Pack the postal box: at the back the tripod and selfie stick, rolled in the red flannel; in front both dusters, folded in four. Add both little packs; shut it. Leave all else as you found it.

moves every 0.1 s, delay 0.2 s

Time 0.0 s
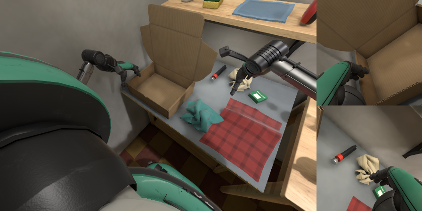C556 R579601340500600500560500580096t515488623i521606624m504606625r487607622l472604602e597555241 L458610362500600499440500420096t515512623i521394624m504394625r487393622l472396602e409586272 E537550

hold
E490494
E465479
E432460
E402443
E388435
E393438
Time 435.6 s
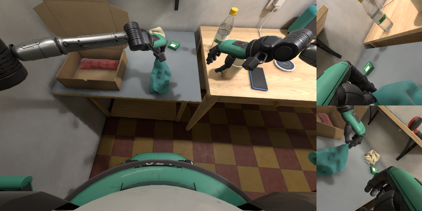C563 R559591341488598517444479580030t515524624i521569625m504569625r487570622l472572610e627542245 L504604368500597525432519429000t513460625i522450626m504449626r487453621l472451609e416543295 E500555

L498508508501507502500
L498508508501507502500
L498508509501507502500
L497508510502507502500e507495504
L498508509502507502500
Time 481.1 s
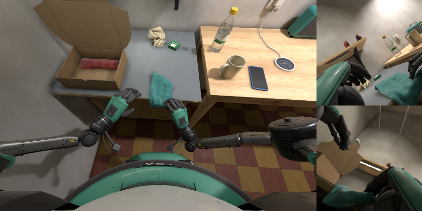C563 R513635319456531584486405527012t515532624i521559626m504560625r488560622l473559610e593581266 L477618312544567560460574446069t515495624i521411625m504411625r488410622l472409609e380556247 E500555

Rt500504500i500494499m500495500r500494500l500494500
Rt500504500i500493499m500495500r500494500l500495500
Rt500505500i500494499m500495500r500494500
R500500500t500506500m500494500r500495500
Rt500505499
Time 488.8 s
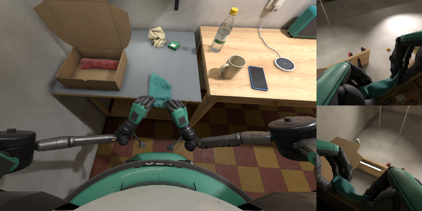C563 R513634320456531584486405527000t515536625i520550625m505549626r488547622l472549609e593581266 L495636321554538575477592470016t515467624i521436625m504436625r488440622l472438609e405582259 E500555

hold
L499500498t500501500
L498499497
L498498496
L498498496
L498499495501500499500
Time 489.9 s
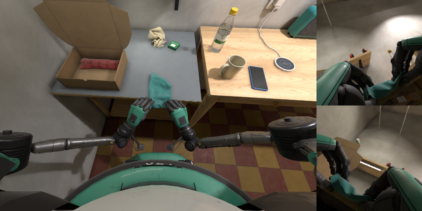C563 R513634320456531584486405527000t515536625i520550625m505549626r488547622l472549609e593581266 L494635318555537575478593470017t515468624i521436625m504436625r488441622l472439609e404582257 E500555

Lt500498500i500501500m500501500
Lt501490498i500505499m500503500
Lt502480493i500510497m500506498
Lt503475489i500513495m500507497r500501500l500501500
Lt502481491i499511496m500506497r500502500
Lt502485494i499509497m500504499
Lt502486494l500501500
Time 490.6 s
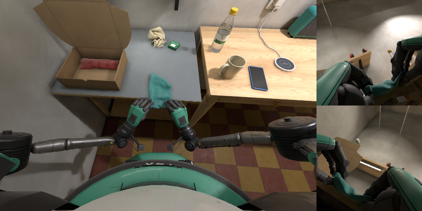C563 R513634320456531584486405527000t515536625i520550625m505549626r488547622l472549609e593581266 L493635318555537575478593470000t516456620i521442623m504441623r488441622l472439609e404582257 E500555

Lt502485493i500511496m500504499r500501500l500501500
Lt502485493i500512496m500506498r500502500l500502500
hold
Lt502484493l500502500
Li499512496
Lr500501500
Lt502483492i499513495m501505498l500501500
Li499514495m501506498r500502500
hold
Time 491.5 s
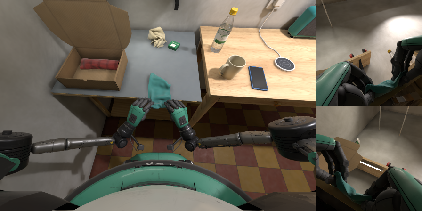C563 R513634320456531584486405527000t515536625i520550625m505549626r488547622l472549609e593581266 L494635318555537575478593470000t516454621i521441625m504443624r488445622l472443609e404582257 E500555

Ll501501500
Lt502482491
hold
Li499514495l500501500
hold
R500499500 L500499500499500500500m500506498
R500493500498499499500 L500494501498500501500
R501487500495498497500 L500488502497500503500
R501485500494498496500 L500484503496500503500t503481491i500515494m501506497r499501500
R501485499494498496500 L499484503496501503500
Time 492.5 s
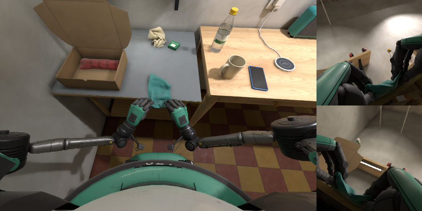C563 R513633320455533583484406529000t515536625i520550625m505549626r488547622l472549609e594580266 L494633319554539574477592468000t516455621i520442625m504444624r488447622l473445609e403581257 E500555

R501485500494498497500 L499484503496501503500
R501484500494498497500 L499484503496501502500
R500483500494498497500 L500484504496501502500e490488503
R500483500494498497500 L500484505497500503500
R501484501495499497500 L500485505496500503500
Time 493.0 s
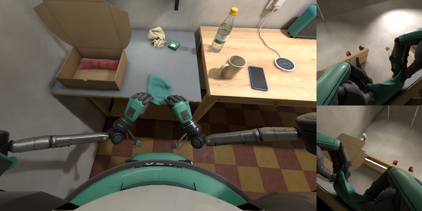C563 R513625320455546577477411539000t515536625i520550625m505549626r488547622l472549609e604571266 L493625320553548570472588462000t517455622i522442625m504444624r487448622l473445609e396575257 E500555

R501484502495499497500e510485501 L500484505496500503500l500501500
R500483504495499497500e509485502 L499483506496500503500
R500482506496500497500e509486500 L499483508496500503500
R500482507496500497500e508487499 L500483508496500503500
R500483508496500497500e507487500 L500483508496500503500
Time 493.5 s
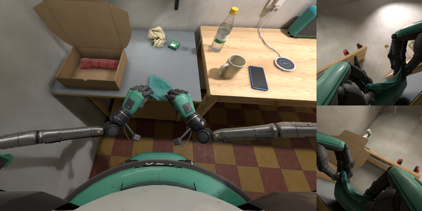C563 R513616321457555571471417547000t515536625i520550625m505549626r488547622l472549609e610563266 L493617323550556566467583455000t517455622i522442625m504445624r487448622l472446609e391569257 E500555

R501483509495500497500 L499483509496500503500
R501482510495500498500 L499483510496500503500
R500482511496500498500 L500482510496500503500
R500482512496500497500 L500483510496500503500
R501483512495500497500 L499483511496500503500
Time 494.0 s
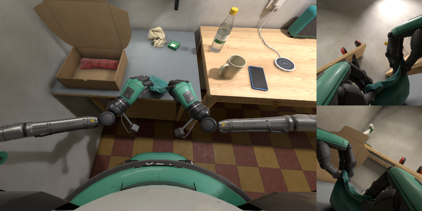C563 R513607326460563566467422554000t515536625i520550625m505549626r488547622l472549609e614556266 L493608328547563562462577449000t517455622i522442625m504445624r487448622l472446609e388563258 E500555

R500483512495500497500 L499483511496500503500
R500484511496500497500 L500484511496500504500
R500484511496500497500 L500484510496500504500
R500484511496500498500e501486506 L500484511496499503500
R500485511497500498500 L500485511497499502500
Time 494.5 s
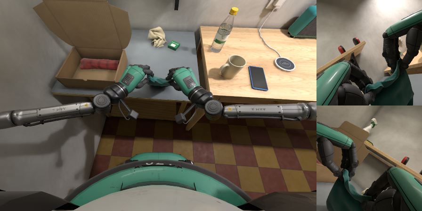C563 R513599332464571561463429560000t515536625i520550626m505549626r488547622l472549609e616550267 L493600333543571556457571444000t517455622i522442625m504445624r487448622l472446609e387558261 E500555

R501486512497500498500 L500486512497500502500
R500485513497500498500 L499485513497500502500
R500485513497500498500 L499485513497500502500e501484511
R500485513497500498500 L499485513497500502500
R501485514497500498500 L500485514497500502500
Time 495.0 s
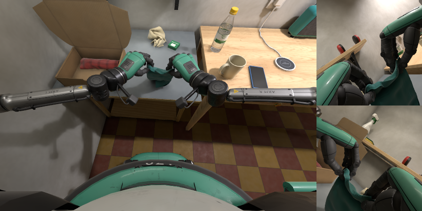C563 R513591338466575556461434564000t515536625i520550626m505549626r488547622l472549609e616544269 L493593339539576552454565439000t517455622i522442625m504445624r487448622l472446609e387552266 E500555

R501486515497500498500 L500486514498500502500
R501487515497501498500 L500486515498500502500
R500487514497501498500 L499487515497499502500
R500487515497500498500e495484508 L499487515497499502500
R500487515497500498500 L499487515497500503500
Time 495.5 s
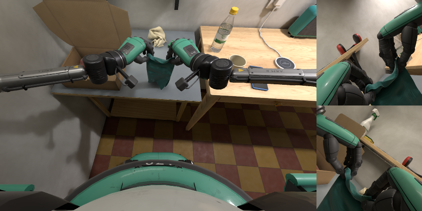C563 R513584345469580552459439568000t515536625i520550626m505549626r488547622l472549609e615537273 L493585347537580548452560436000t517455622i522442625m504445624r487448622l472446609e388544271 E500555

R501488516497500498500 L499487516497500503500
R501489515497500498500 L500488516498500502500
R501490516497500498500 L500489516498500502500
R500490516497500498500 L499490516497500502500
R500491516498500498500 L499490515497499502500
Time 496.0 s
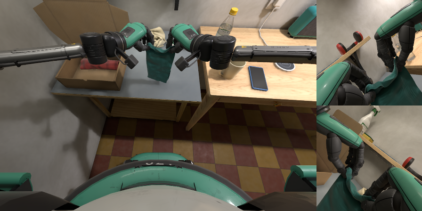C563 R513578353471583547457445571000t515536625i520550626m505549626r488547622l472549609e613530277 L493580355533584544450555433000t517455622i522442625m504445624r487448622l472446609e391536277 E500555

R501491516498501498500 L499491515498499502500
R501492515498500498500 L500491516499500502500e507483508
R501492516498500498500e491483507 L499492517498500501500
R501492517 L499492517498500501500
R501492517498501498500 L499492517498500502500
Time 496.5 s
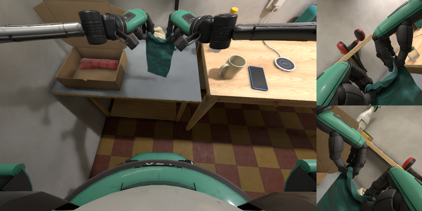C563 R513573362473586543455449574000t515536625i520550626m505549626r488547622l472549609e609524281 L493575363531586540448551431000t517455622i522442625m504445624r487448622l472446609e395528282 E500555

R501494516 L499493517
R501494517498500498500 L500493517499499502500
R501495518 L499494517498499502500
R501495517498500499500 L499494517
R501497510 L499497511499500501500
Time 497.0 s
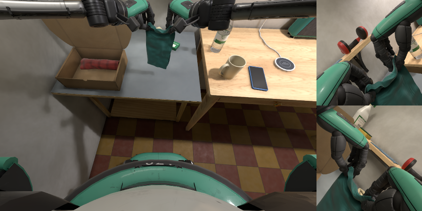C563 R513570371476588540454453575000t515537625i520550626m505549626r488547622l472549609e603517284 L493571372528588537447547429000t517455622i522442625m504445624r487448622l472446609e401520286 E500555

hold
hold
hold
hold
hold
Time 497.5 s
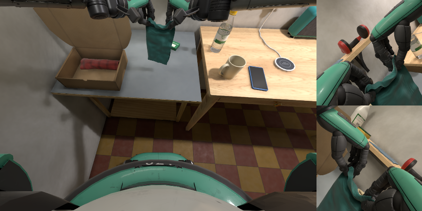C563 R513568374476589539454454576000t515537625i520550626m505549626r488547622l472549609e600514286 L493570376527589536446545429000t517455622i522442625m504445624r487448622l472446609e405515288 E500555

hold
R501501500
hold
hold
hold
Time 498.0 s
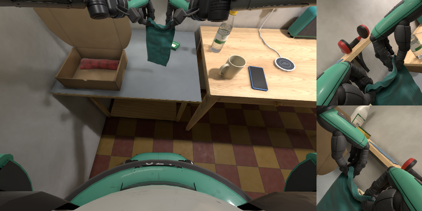C563 R513568374476589539454454576000t515537625i520550626m505549626r488547622l472549609e600514286 L493570376527589536446545429000t517455622i522442625m504445624r487448622l472446609e404515288 E500555

hold
hold
hold
hold
R501505508 L499504508
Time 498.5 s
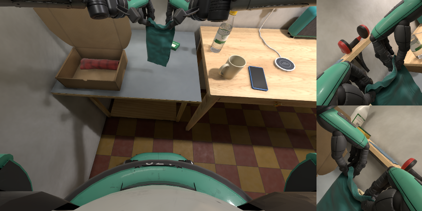C563 R513568374476589539454454576000t515537625i520550626m505549626r488547622l472549609e600514286 L493570376527589536446545429000t517455622i522442625m504445624r487448622l472446609e404515288 E500555

R501509516 L499508515
R501512518500501499500 L500511518
R501512517 L499512517
R502511515 L499510514
R501511513500500499500 L499510512
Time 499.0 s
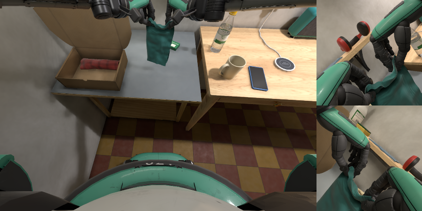C563 R513572380476589539454454576000t515537625i520550626m505549626r488547622l472549609e597515288 L493573382527589536446545429000t517455622i522442625m504445624r487448622l472446609e408516290 E500555

R501511511 L499511511
R501512510 L499511510
R502512509 L499511509
R502512507 L499511507
R501512505 L499511505
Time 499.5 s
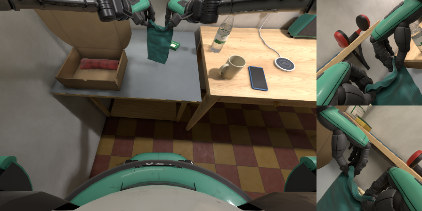C563 R513577387477589539454455576000t515537625i520550626m505549626r488547622l472549609e593518292 L493578388527589536446545429000t517455622i522442625m504445624r487448622l472446609e413518294 E500555

R501512504 L499511504
R502512503500501499500 L499511502501500500500
R502511502e498507502 L499512501
R501512499e499506501 L498512500
R501512497 L499511498
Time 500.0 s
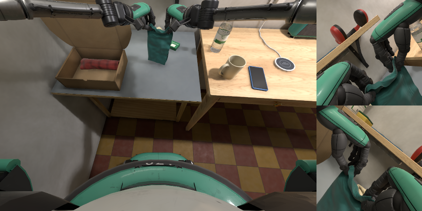C563 R513583389477589539454455577000t515536625i520550626m505549626r488547622l472549609e591523294 L493584390528589536446546429000t517455622i522442625m504445624r487448622l472446609e415522295 E500555

R502512495 L499511495
R502513494 L499512493
R502512493 L499512492
R502511492 L499512492
R502512491 L498511492
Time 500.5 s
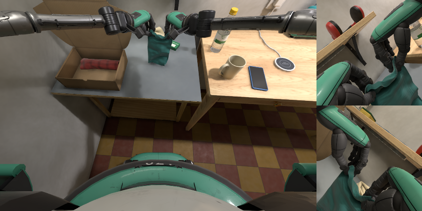C563 R513588387477589539454455577000t515537625i520550626m505549626r488547622l472549609e592527294 L493589388528589536446546429000t517455622i522442625m504445624r487448622l472446609e413529295 E500555

R501511491 L498511492
R501511491 L499511491
R502511491 L499511490
R502512489 L498511489
R502511489 L499510489
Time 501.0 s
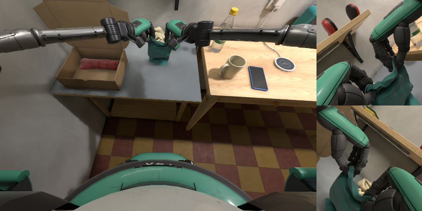C563 R513594383477589539454455577000t515537625i520550626m505549626r488547622l472549609e595533292 L494595384528589536446546429000t517455622i522442625m504445624r487448622l472446609e410536293 E500555

R502510489 L498510489
R502510488 L498510489
R501510488 L499510488e494508494
R502511488 L499510487
R502511487 L498510488
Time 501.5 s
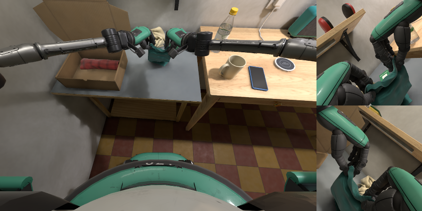C563 R513598377477589539454455577000t515536625i520550626m505549626r488547622l472549609e598538289 L493600378528589536446546429000t517455622i522442625m504445624r487448622l472446609e407543290 E500555

R502511487 L499511487
R502511488 L498511488
R501510488 L498510488
R501511487 L498511488
R502511488 L499511488
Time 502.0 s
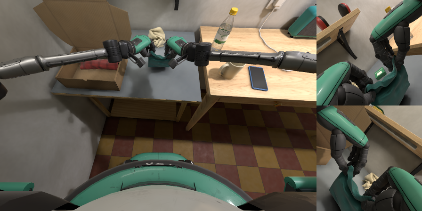C563 R513604370477589539454455577000t515536625i520550626m505549626r488547622l472549609e600542286 L493605372528589536446546429000t517455622i522442625m504445624r487448622l472446609e404548286 E500555

R502512488e504506496 L499511488
R502512487e503506496 L499511487
R501512487 L498512487
R502511487 L498510487
R502512486 L498512487
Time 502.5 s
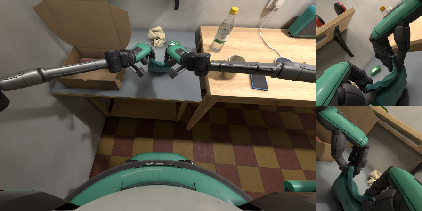C563 R513609364477589539454455577000t515537625i520550626m505549626r488547622l472549609e603546284 L494610365528589536446546429000t517455622i522442625m504445624r487448622l472446609e402553282 E500555

R502511487 L499511487
R502512487 L499512487500499501500
R501512487 L498511488
R502511487 L498511487
R502511487 L498511487
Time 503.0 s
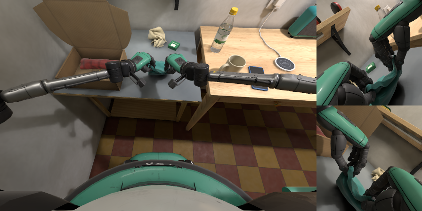C563 R513614357477589539454455577000t515537625i520550626m505549626r488547622l472549609e604551280 L494616358527589537446546429000t517455622i522442625m504445624r487448622l472446609e400559278 E500555

R502511486 L499510487
R502510486 L499510487e497504493
R502510487 L498509487e496504493
R501509487e502503496 L498509487
R501510486 L498509487
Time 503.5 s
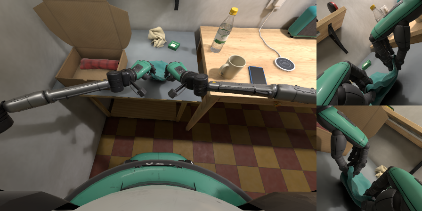C563 R513620350477589539454455577000t515537625i520550626m505549626r488547622l472549609e606555277 L494621352527589537446546429000t517455622i522442625m504445624r487448622l472446609e399563274 E500555

R502508487 L499508487
R502509487 L499509486
R502509487 L499508487
R501509486 L498508487
R501508486 L498508487
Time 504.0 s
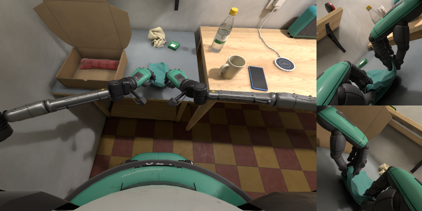C563 R513624344477589539454455577000t515537625i520550626m505549626r488547622l472549609e607557274 L494625345527589537446546429000t517455622i522442625m504445624r487448622l472446609e398566269 E500555

R501508486 L499507487
R502507487 L499507488
R502505492 L499505492
hold
hold
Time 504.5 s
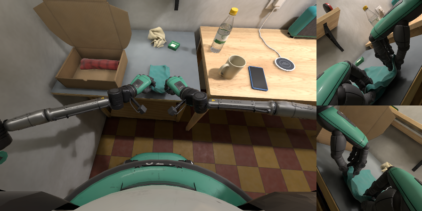C563 R513628337477589539454455577000t515537625i520550626m505549626r488547622l472549609e608560271 L494629338527589537446546429000t517455622i522442625m504445624r487448622l472446609e397569265 E500555

L498500500
R501500500 L498499500
R501495502 L499495503500500500500
R501491505 L499491506
R501489507e501491506 L499489507
R501490508 L499488508
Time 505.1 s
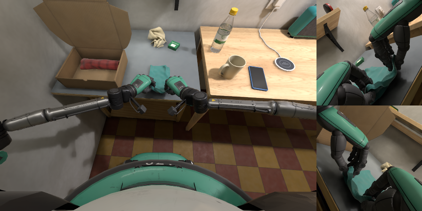C563 R513626338477589539454455577000t515537625i520550626m505549626r488547622l472549609e608560271 L494627339528589536446546429000t517455622i522442625m504445624r487448622l472446609e396569265 E500555

R501490508 L499489509
R501490509 L499489509
R502490509 L499490510
R501490510 L499490510499500501500
R501491511500500499500 L499490511
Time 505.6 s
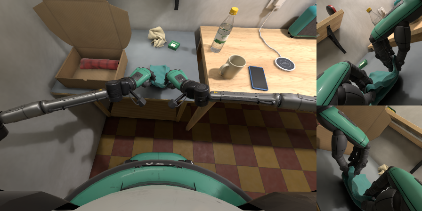C563 R513621342477589539454455577000t515537625i520550626m505549626r488547622l472549609e608556274 L494621343527589536446546429000t517455622i522442625m504445624r487448622l472446609e396565268 E500555

R501491511499500499500 L499491511
R502492511 L500492511
R502494511 L500493512499500501500
R502496511 L500495512e503490511
R501497512499500499500 L499496512
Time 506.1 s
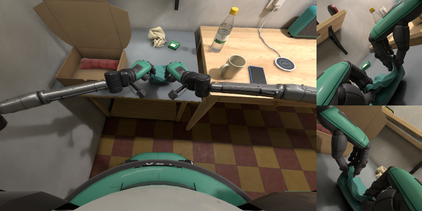C563 R513616348478590538454456577000t515537625i520550626m505549626r488547622l472549609e608553276 L494617349527590535446544429000t517455622i522442625m504445624r487448622l472446609e397561272 E500555

R501497512 L499497512
R501498511 L499498512
R501499511e495494507 L499499511499500501500
R502499512499500499500e495493507 L499499512
R502500513e495496506 L499500513
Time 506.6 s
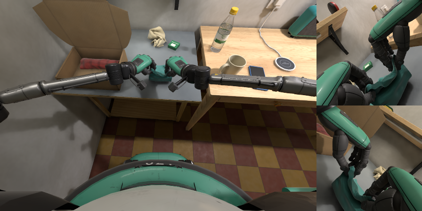C563 R513614354478590537454457577000t515537625i520550626m505549626r488547622l472549609e606551279 L494615355526590534445543428000t517455622i522442625m504445624r487448622l472446609e399558277 E500555

R502503513e494499506 L500502513
R501505513 L499504513499499501500
R501506513499500499500 L499506514
R502507513 L499507513
R502508512 L499507512500500501500
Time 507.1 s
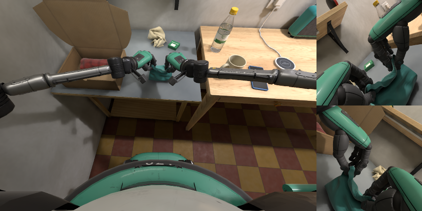C563 R514615361479591536453458578000t515537625i520550626m505549626r488547622l472549609e603549282 L494616362525591533445541427000t517455622i522442625m504445624r487448622l472446609e402556281 E500555

R501509510 L499507511
R502509510499501499500 L499508511
R502509510 L499510510499500501500
R502510510 L499510510
R501512509500500499500 L499510509
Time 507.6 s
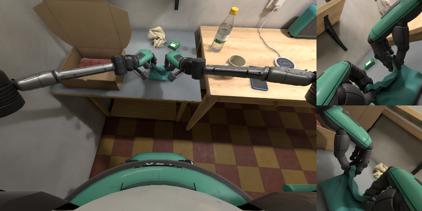C563 R514619367479592534453460579000t515537625i520550626m505549626r488547622l472549609e599550285 L495620368525591532445540427000t517455622i522442625m504445624r487448622l472446609e407556285 E500555

R502512508 L498512508
R502513508 L499513508
R502513507499500499500 L499513507
R502509504 L499509504
L498503501499499501500
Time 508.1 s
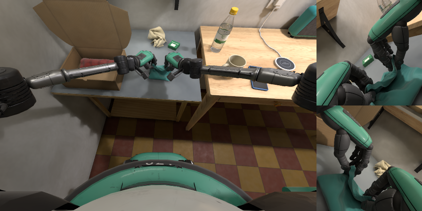C563 R514625372480592534453460579000t515537625i520550626m505549626r488547622l472549609e595553287 L495626373524592531444540427000t517455622i522442625m504445624r487448622l472446609e412558287 E500555

hold
L499500500500500500500
hold
L498501500
Rt504533485 Li498514495
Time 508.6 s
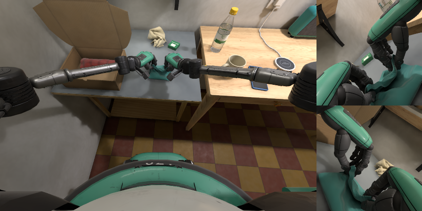C563 R514626372480592533452461579000t515537625i520550626m505549626r488547622l472549609e593554287 L495627374524592531444539427000t517455622i522442625m504445624r487448622l472446609e413558288 E500555

Rt503524490i500490496m499497497r499504500l499504500 Lt500489495i499509497m500502499r500497500l500496500
R502500500t501507496i501503499m499508498r500509500l499509501 L499499500t499505500i499500499m500495500r500492500l500491500
Rt500494499i500512500m499514499r499519502l500516501 Lt498516503i500494500m500490501r501490500l500488500
R502499500t499490499i499508498m500515500r500513500l501514500 L499499500t498518503i500493500m500490501r501492499
Rt499488501i499512499r500509499l501508499 Lt499515503i500493501m500494501r500493500l500494500
R500499500t500494500i500506500m500504500l501504499 L500498500t500506501
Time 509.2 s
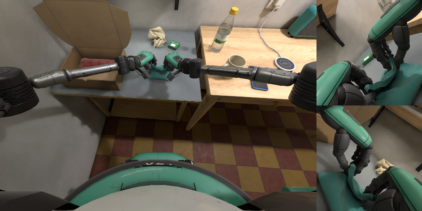C563 R514626373481592533453461579001t516539623i521555626m504555624r487556622l471558610e593554287 L494627374524592531444539427003t516459622i521441625m504441624r487441622l472438609e413558288 E500555

R500499500500500501500t500499501i500503501 L500498500500499501500t500501500i500499500
R500498501m500499500l500501500 Lr500499500
R500499502 L500499501500500500500
R500499503 L500499503
R500499505 L500499505
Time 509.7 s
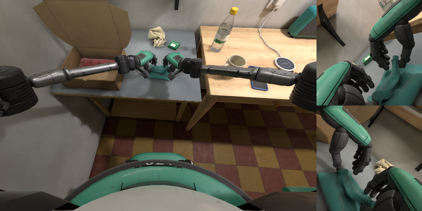C563 R515626373480592533453461579021t515529625i521565625m504565625r487565621l473567609e594554287 L494627374523592531445539426023t515472625i521434625m504435625r487434622l472432609e413558288 E500555

R500499507 L500499507
R500499508 L500499508
R500499509 L499499509
R500499508 L500499508
R500499508 L500499508
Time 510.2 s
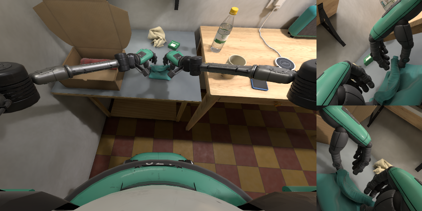C563 R515625376480592533453461579020t515529625i521564626m504564625r487565621l472567609e592553289 L494626377523592531445539426023t515472624i521434625m504435625r487434622l472432609e415556290 E500555

R500499508 L500498508
R500499507 L500499507
R501499507 L500499507
R501498507 L500499508
R501498507 L500499507
